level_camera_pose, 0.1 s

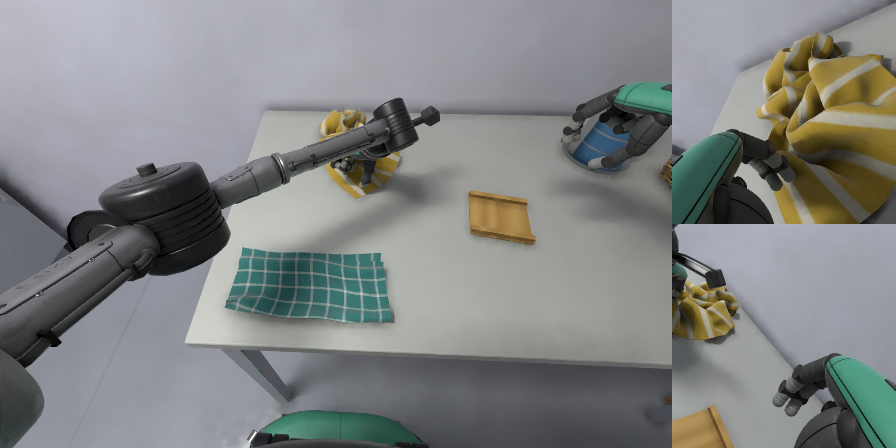R 383 289 373, -10 97 23, -37 -25 89, 38, tips 15 21 124, 24 73 125, 6 73 126, -10 40 66, -22 39 60. L 41 456 495, -2 100 2, 54 3 -84, 40, tips 15 -19 124, 24 -74 125, 7 -74 125, -10 -40 66, -21 -39 59. Base. Head 3 46. Camera 490, 0 79 62, 100 1 0
R596572343490597523463475589038t500500500i500500500m500500500r500500500l500500500 L510614374498600502554503416040t500500500i500500500m500500500r500500500l500500500 B500500500 E500500

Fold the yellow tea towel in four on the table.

Rt500499501l500500499 L510617374498600502554503416041
